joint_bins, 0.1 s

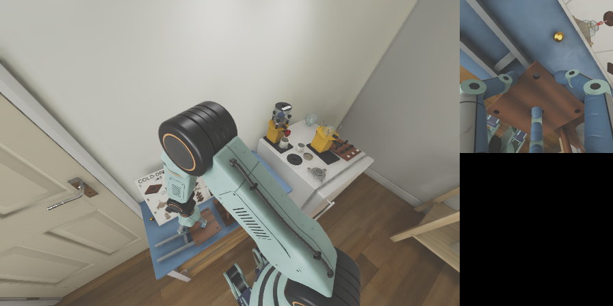R joints -24 37 118 -16 15 112, 349 176 62, 0 0 -100, 29 -96 0, 59, tips 0 -36 146, 33 18 146, -33 20 146. Torso joints 197. Base. Camera 45 167 811, 58 -37 -73, -54 -84 0

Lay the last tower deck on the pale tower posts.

127 116 130 133 137 124 79 128 128 128 128 128 128 128 128 128 128 128 128 128
